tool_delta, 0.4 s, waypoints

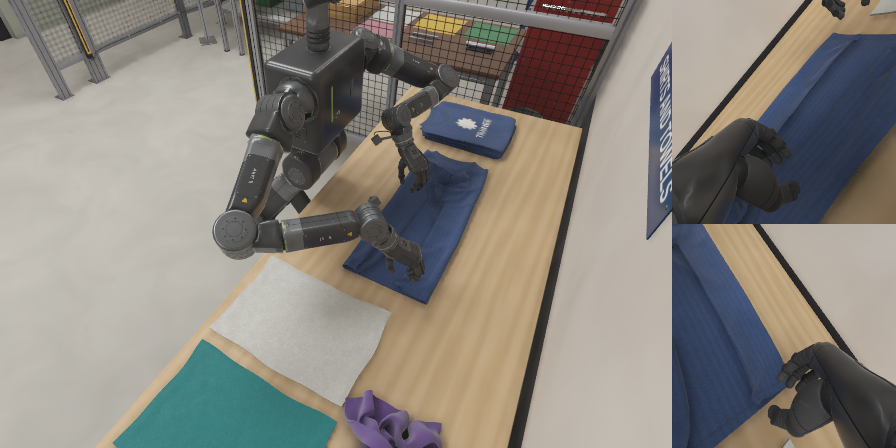R 173 873 672, -4 100 1, 100 4 0, 31, tips 15 24 124, 21 70 126, 4 70 125, -13 70 122, -28 73 109. L 234 870 1019, -3 100 3, -65 -4 76, 31, tips 15 -24 125, 21 -70 126, 4 -70 126, -13 -70 122, -28 -73 109. Base. Camera 1761, 0 72 69, 100 0 0

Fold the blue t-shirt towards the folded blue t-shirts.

R479532495496499456501t500500500i500500500m500500500r500500500l500500500 L618474495504498556499t500500500i500500500m500499500r500500500l500500500 B500500500
